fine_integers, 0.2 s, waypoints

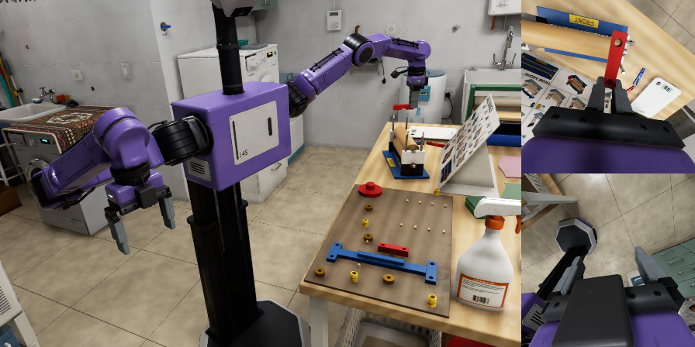R 259 -460 270, 0 0 -100, 0 -100 0, 94. L 286 787 237, 0 0 -100, -58 82 0, 17. Base. Camera 864 -729 661, -64 64 -42, 73 68 -9
25909,-45992,26994,31411,2,-7,9400,28555,78730,23688,-9487,29933,-34,1690,0,0,0

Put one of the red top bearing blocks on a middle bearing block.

25940,-45999,26985,31411,3,-8,9400,27620,79966,23180,-9487,29937,-32,879,2,-2,3
